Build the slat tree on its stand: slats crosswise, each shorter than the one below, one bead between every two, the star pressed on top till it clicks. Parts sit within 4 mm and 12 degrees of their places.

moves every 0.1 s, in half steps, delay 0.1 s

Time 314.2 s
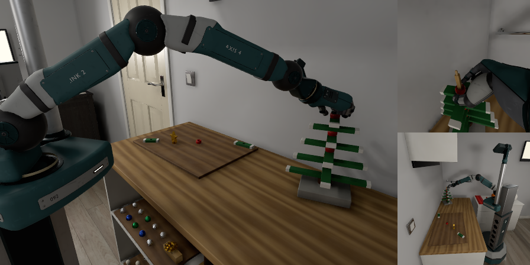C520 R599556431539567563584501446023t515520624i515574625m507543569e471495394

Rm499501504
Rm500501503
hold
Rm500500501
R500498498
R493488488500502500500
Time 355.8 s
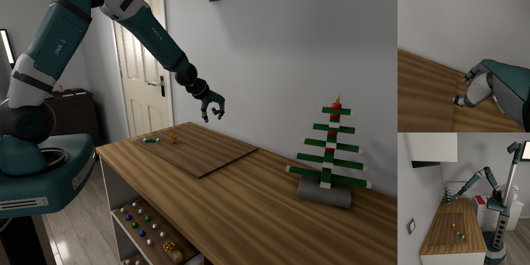C520 R506575491496597524590493544024t515520624i515574625m506543574e436469419

R403540584490462495500
R403538584490462495500
R403538584490462495500
R403540582492462494500
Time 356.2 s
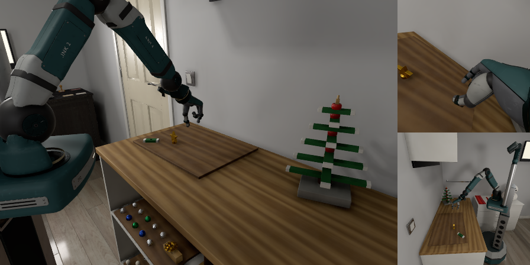C520 R486584508495599515573494568024t515520624i515574625m506543574e432472428

R403540582492464494500
R403540584492464492500
R401540584492462492500
R401540582492462492500
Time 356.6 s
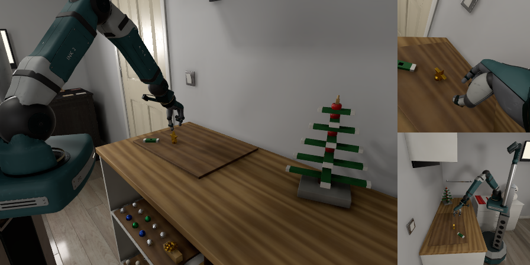C520 R466593524498600506551496586024t515520624i515574625m506543574e428479440

R400540580494464492500
R402538580494464492500
R404538580494466492500
R410536573496468492500
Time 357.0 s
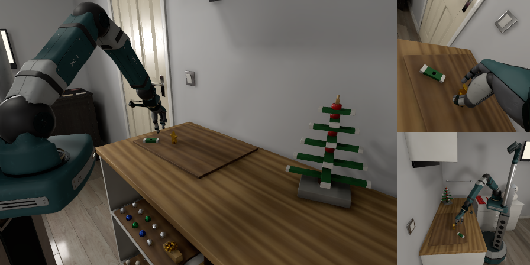C520 R446601541503600500527499596024t515520624i515574625m506543574e421488451

R427530558498474494500
R448520539498482496500
R471508520500492498500
R488502507
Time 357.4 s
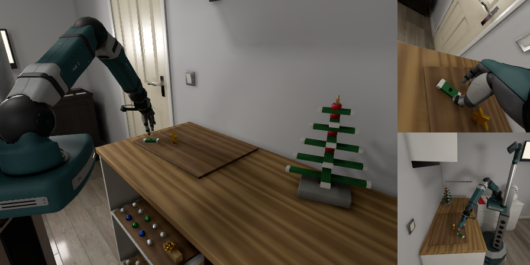C520 R435606549507600499513501599024t515520624i515574625m506543574e417494457

hold
R500500500
R500502500
R502522500
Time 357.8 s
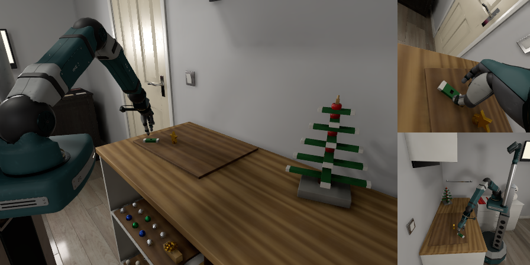C520 R435606550507600499513500599024t515520624i515574625m506543574e417494457

R502542502
R502550502
R502544500
R502526498
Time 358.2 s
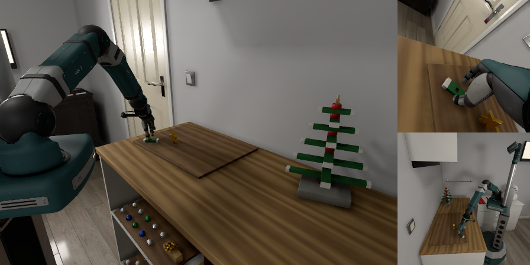C520 R435616550507600499513500599024t515520624i515574625m506543574e417500461

R500510498t500505500i500494500
R500502500t500511500i500488500
R500502500t500511500i500488500
Rt500501500i500499499
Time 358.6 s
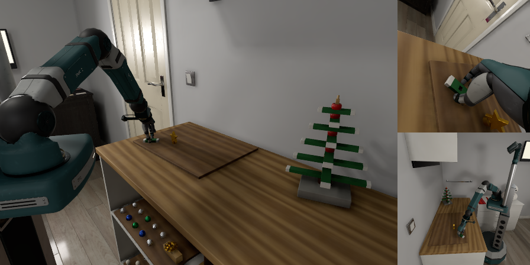C520 R435617550507600499513500599012t515527624i515566626m506543574e418502461

Rt501503499i501495498
Rt501509498i502489497m500500497
Rt501515496i502485496
Ri502487496m500500497
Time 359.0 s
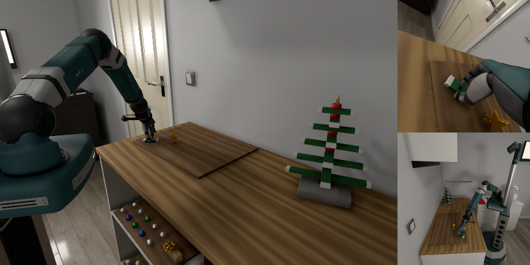C520 R435617550507600499514500599011t515528624i516564625m506544572e418502461

R500500500500508506500t502515496i502487496m500500497
R502500500503518512500m500500497
R504500500505530520500m500500497
R506500498507538526500m500500497
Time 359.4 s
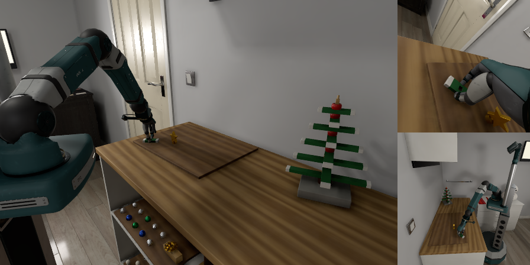C520 R435617550498600501526500597010t515528624i516564625m506544568e418502461

R506500496512544529500
R506500496516546531500m500500497
R504502496518544531500
R504504494520542531500m500500497
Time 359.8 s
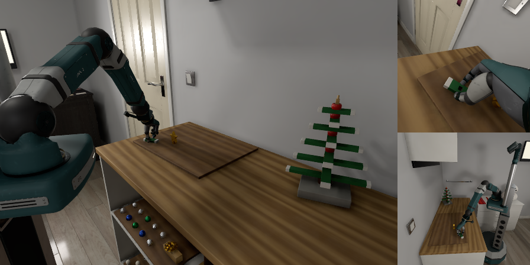C520 R436617550478596515556500583010t515528624i516564625m506544565e420501460

R504504492526542531500
R504504492530540530500
R504504492532536528500m500501499
R504506492536534528500
